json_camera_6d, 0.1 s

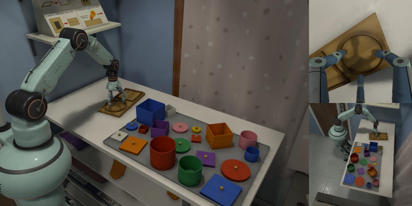R -256 -15 1615, 2 86 50, -100 5 -4, 84, tips 0 -50 147, 43 25 147, -44 25 146. Base. Camera 862, -2 -86 -51
{"arm": {"position": [-0.256, -0.015, 1.615], "rotation": [0.056, 0.501, -0.864, -0.998, 0.049, -0.037], "gripper": 0.084, "thumb": [0.000, -0.050, 0.147], "index": [0.043, 0.025, 0.147], "middle": [-0.044, 0.025, 0.146]}, "base": [0.000, 0.000, 0.000]}

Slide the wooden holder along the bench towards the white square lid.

{"arm": {"position": [-0.257, -0.008, 1.617], "rotation": [0.056, 0.501, -0.863, -0.998, 0.049, -0.037], "gripper": 0.084, "thumb": [0.000, -0.051, 0.147], "index": [0.043, 0.025, 0.147], "middle": [-0.043, 0.025, 0.146]}, "base": [0.000, 0.000, 0.000]}
